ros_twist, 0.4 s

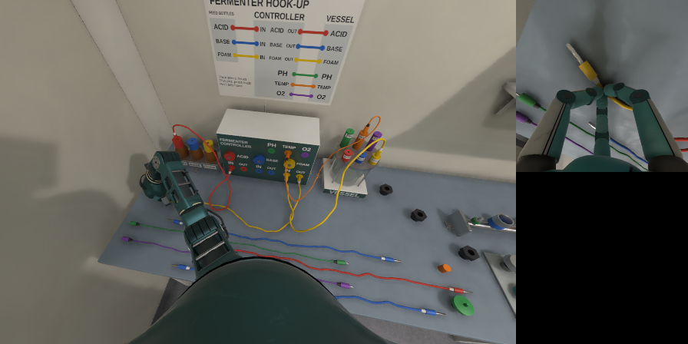R 495 356 16, 0 5 -100, 6 -100 -5, 1, tips 0 -7 150, 11 6 152, -6 3 152. Base. Camera 105 -1 695, 61 -1 -79, -1 -100 0

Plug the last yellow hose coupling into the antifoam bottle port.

twist: {linear: {x: 0.000, y: 0.000, z: -0.001}, angular: {x: 0.00, y: 0.00, z: 0.00}}
gripper: {position: 0.035}
thumb: {thumb_x: 0.000, thumb_y: -0.035, thumb_z: 0.006}
index: {index_x: 0.038, index_y: 0.023, index_z: 0.011}
middle: {middle_x: -0.042, middle_y: 0.022, middle_z: 0.010}
cmd_vel: {linear: {x: 0.000, y: 0.000}, angular: {z: 0.000}}
